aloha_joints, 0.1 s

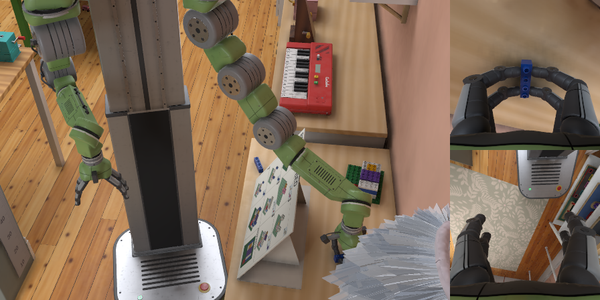R joints -16 -62 26 129 37 -113 -36, 158 -166 876, 1 -1 -100, 0 100 -1, 126, tips 18 -74 147, 18 74 147, -18 74 147, -18 -74 147. L joints 44 37 -7 39 156 82 116, 424 545 726, 0 0 -100, -100 -6 0, 12, tips 19 15 130, 18 -13 130, -18 -14 130, -18 14 130. Torso joints 796. Base. Camera 1345 41 2109, -72 11 -68, 17 99 -2
[0.768, 0.638, -0.116, 0.689, 2.717, 1.432, 2.026, 0.10, 0.019, 0.015, 0.130, 0.018, -0.013, 0.130, -0.018, -0.014, 0.130, -0.018, 0.014, 0.130, -0.286, -1.083, 0.449, 2.248, 0.650, -1.972, -0.635, 1.00, 0.018, -0.074, 0.147, 0.018, 0.074, 0.147, -0.018, 0.074, 0.147, -0.018, -0.074, 0.147, 0.796, 0.000, 0.000, 0.000]

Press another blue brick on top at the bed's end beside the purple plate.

[0.768, 0.622, -0.105, 0.714, 2.708, 1.457, 2.017, 0.00, 0.019, 0.007, 0.125, 0.018, 0.001, 0.122, -0.018, 0.001, 0.121, -0.018, -0.001, 0.122, -0.285, -1.083, 0.448, 2.248, 0.650, -1.972, -0.636, 1.00, 0.018, -0.074, 0.147, 0.018, 0.074, 0.147, -0.018, 0.074, 0.147, -0.018, -0.074, 0.147, 0.796, 0.000, 0.000, 0.000]
